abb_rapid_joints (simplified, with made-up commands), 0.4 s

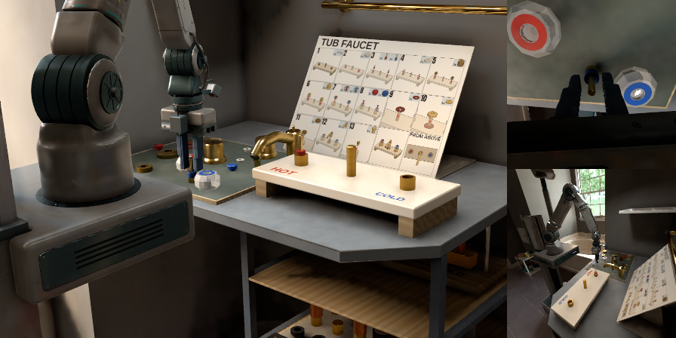R joints -24 33 0 126 -1 21 14, 425 165 50, 0 0 -100, 19 -98 0, 25. Torso joints 567. Base. Camera -557 -961 496, 69 66 -30, 68 -73 -4
MoveAbsJ [-23.9,32.8,0.4,126.0,-0.6,21.2,13.8], v10, fine, tool0;
g_MoveTo 25.0;
Set_torso [567.1];
Set_base [0.0,0.0,0.0];

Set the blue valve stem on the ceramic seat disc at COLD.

MoveAbsJ [-23.8,33.2,0.4,126.0,-0.7,20.8,13.6], v10, fine, tool0;
